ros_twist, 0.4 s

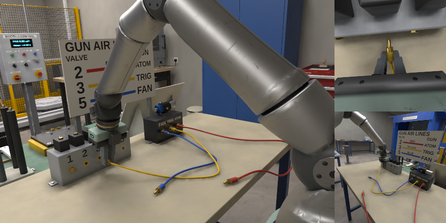R 641 3 52, 19 0 -98, -1 -100 0, 14. Camera -15 423 411, 65 -71 -26, -74 -67 -4

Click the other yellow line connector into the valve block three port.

twist: {linear: {x: 0.014, y: -0.001, z: 0.000}, angular: {x: 0.00, y: 0.01, z: -0.01}}
gripper: {position: 0.000}
